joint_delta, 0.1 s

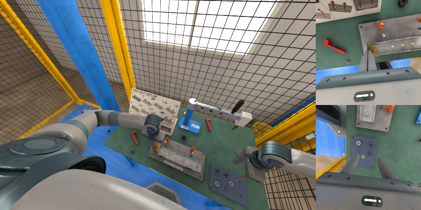R joints 78 61 -112 131 64 -70 -14, 407 -304 1012, 0 1 -100, 100 -1 0, 72. L joints 40 40 -73 130 50 -99 80, 382 165 971, 0 0 -100, -1 -100 0, 2. Torso joints 938. Base. Camera 129 30 1667, 63 26 -73, 39 -92 0

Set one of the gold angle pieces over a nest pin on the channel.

L496501498495494506496498 B500500500
